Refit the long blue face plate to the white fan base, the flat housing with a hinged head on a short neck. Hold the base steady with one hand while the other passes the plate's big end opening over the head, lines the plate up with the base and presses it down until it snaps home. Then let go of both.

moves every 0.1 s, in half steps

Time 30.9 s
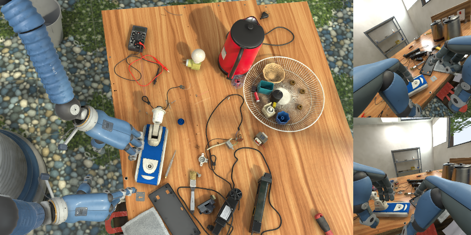C567 R480899347534573559594481471103t527487698i526663699m511570620r482564606e419756294 L484895378506600494401506512090t526483698i537367700m507367700r478366693e399757455

done
